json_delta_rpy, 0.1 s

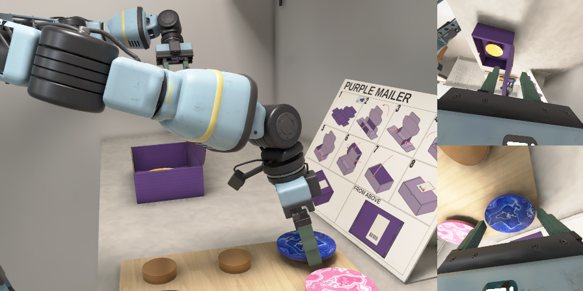R 603 -468 40, 26 -10 -96, 35 94 0, 109. L 575 225 244, -8 -61 -79, 99 -13 0, 45. Base. Camera 242 -1061 397, 32 91 -26, 94 -34 -4

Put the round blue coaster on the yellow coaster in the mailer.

{"right": {"grip": 0.83}}
